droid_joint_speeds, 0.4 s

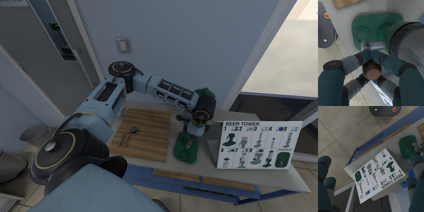R joints -13 147 51 89 -32 107 132, 364 -191 613, 0 0 -100, 0 100 0, 112, tips 19 -66 131, 19 66 131, -19 66 131, -19 -66 131. L joints 100 40 -105 115 -96 79 91, 440 123 245, 14 5 -99, 95 27 15, 0, tips 19 5 129, 19 -5 130, -19 -5 130, -19 5 130. Torso joints 781. Base. Head 41 42. Camera 116 55 707, 55 49 -68, 66 -75 0

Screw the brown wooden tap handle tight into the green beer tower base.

[0.00, 0.00, 0.00, -0.01, 0.00, 0.00, 0.00, 0.00, 0.000, 0.000, 0.000, 0.000, 0.000, 0.000, 0.000, 0.000, 0.000, 0.000, 0.000, 0.000, 0.04, -0.01, -0.04, -0.01, 0.03, -0.02, -1.28, 1.00, 0.002, 0.036, 0.020, 0.000, -0.045, 0.035, 0.000, -0.046, 0.037, 0.000, 0.046, 0.037, -0.001, 0.000, 0.000, 0.000, 0.00, 0.00]
